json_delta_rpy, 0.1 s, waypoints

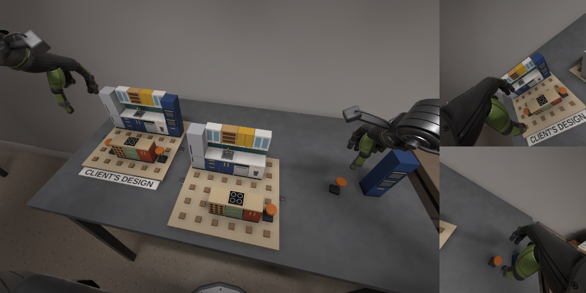R 504 -270 181, 0 1 -100, 97 -23 0, 59, tips 15 10 124, 24 84 125, 6 83 125, -10 40 66, -21 39 59. L 450 465 293, 0 -1 -100, -100 -2 0, 75, tips 15 -2 124, 24 -92 125, 6 -92 125, -10 -40 66, -21 -40 59. Base. Head 12 47. Camera 100 17 576, 67 14 -73, 21 -98 0

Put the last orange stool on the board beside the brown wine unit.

{"right": {"position": {"x": 0.5, "y": -24.9, "z": -77.1}, "rotation": {"roll": -0.5, "pitch": -0.2, "yaw": -0.7}, "thumb": {"thumb_x": -0.1, "thumb_y": 0.1, "thumb_z": 0.0}, "index": {"index_x": 0.0, "index_y": -0.1, "index_z": -0.1}, "middle": {"middle_x": -0.1, "middle_y": 0.5, "middle_z": 0.0}, "ring": {"ring_x": -0.1, "ring_y": -0.4, "ring_z": -0.5}, "little": {"little_x": 0.1, "little_y": 0.0, "little_z": 0.2}}, "left": {"position": {"x": 0.5, "y": 0.6, "z": -0.1}, "rotation": {"roll": 0.1, "pitch": 0.0, "yaw": 0.0}, "thumb": {"thumb_x": 0.1, "thumb_y": -0.1, "thumb_z": 0.0}, "index": {"index_x": 0.0, "index_y": -0.2, "index_z": 0.0}, "middle": {"middle_x": -0.1, "middle_y": -0.3, "middle_z": -0.1}, "little": {"little_x": 0.3, "little_y": 0.0, "little_z": 0.2}}, "base": {"forward": -0.3, "left": 0.1, "turn_left": 0.0}, "head": {"pan": -0.4, "tilt": 0.0}}
